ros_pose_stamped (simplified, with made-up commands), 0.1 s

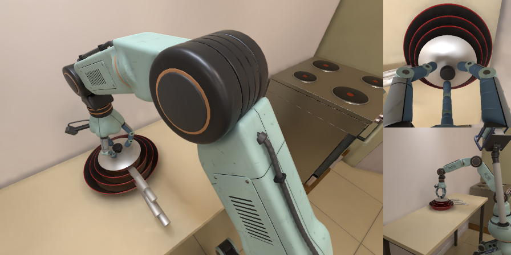R 501 142 118, 1 1 -100, 79 -62 0, 48, tips 0 -32 147, 28 16 146, -28 16 147. Base. Camera 47 162 571, 59 -42 -69, -58 -81 0
pose: {position: {x: 0.5008, y: 0.1417, z: 0.1177}, orientation: {x: -0.899, y: -0.439, z: -0.007, w: 0.005}}
gripper: {position: 0.0481}
thumb: {thumb_x: 0.0000, thumb_y: -0.0322, thumb_z: 0.1466}
index: {index_x: 0.0276, index_y: 0.0159, index_z: 0.1464}
middle: {middle_x: -0.0278, middle_y: 0.0160, middle_z: 0.1468}
base: {forward: 0.0000, left: 0.0000, turn_left: 0.000}

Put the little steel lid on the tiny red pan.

pose: {position: {x: 0.5008, y: 0.1417, z: 0.1217}, orientation: {x: -0.899, y: -0.439, z: -0.007, w: 0.005}}
gripper: {position: 0.0484}
thumb: {thumb_x: 0.0000, thumb_y: -0.0326, thumb_z: 0.1466}
index: {index_x: 0.0277, index_y: 0.0161, index_z: 0.1463}
middle: {middle_x: -0.0287, middle_y: 0.0164, middle_z: 0.1467}
base: {forward: -0.0001, left: 0.0001, turn_left: 0.000}
